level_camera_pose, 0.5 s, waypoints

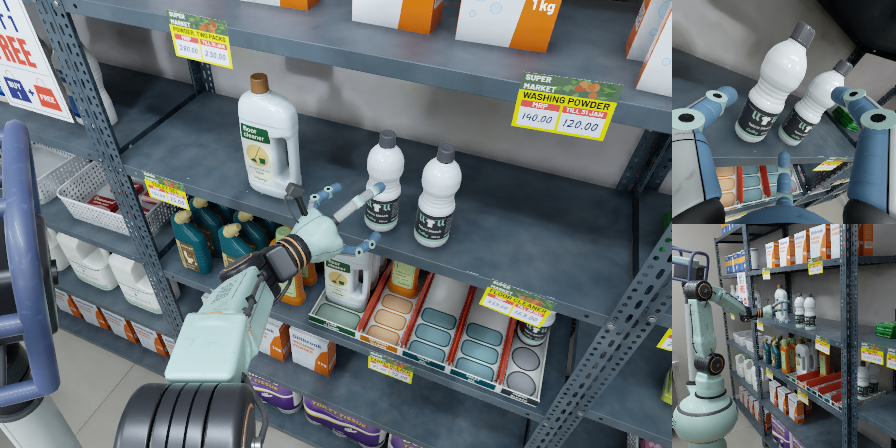R 45 574 651, 70 0 71, 71 0 -70, 115, tips 0 -65 147, 57 33 147, -57 33 147. Base. Camera 1071, 0 69 72, 100 0 0
R511643413570500571571500430115t500500500i500500500m500500500 B500500500

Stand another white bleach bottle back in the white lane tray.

R525643430570500571571501430115
